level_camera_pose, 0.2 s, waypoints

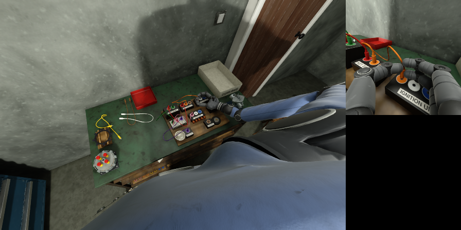R 193 837 689, -79 18 59, 59 -6 80, 0, tips 0 -12 160, 15 7 159, -15 12 161. Base. Head -24 58. Camera 1744, 0 85 53, 100 0 0
R548709422421518559559494580000t500500500i500500500m500500500 B500500500 E500500

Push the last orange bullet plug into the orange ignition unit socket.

R548712422421518559559494580000t500511493i500495497m500490495
